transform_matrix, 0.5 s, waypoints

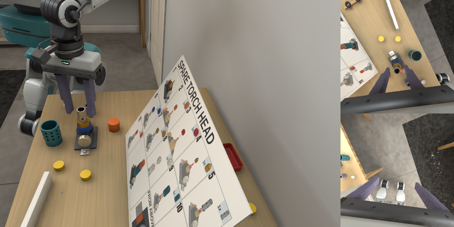R 439 -30 279, 0 0 -100, 0 -100 0, 128. L 439 457 109, 1 0 -100, 14 -99 0, 52. Base. Camera 880 829 547, -75 -21 -63, -32 95 6
right matrix: 1.000 0.000 -0.001 0.439 0.000 -1.000 0.001 -0.030 -0.001 -0.001 -1.000 0.279; gripper: 0.128
left matrix: 0.990 0.142 0.006 0.439 0.142 -0.990 0.000 0.457 0.006 0.001 -1.000 0.109; gripper: 0.052
base: 0.000 0.000 0.000

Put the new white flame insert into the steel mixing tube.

left matrix: 0.955 0.297 0.002 0.423 0.297 -0.955 0.000 0.437 0.002 0.001 -1.000 0.150; gripper: 0.038
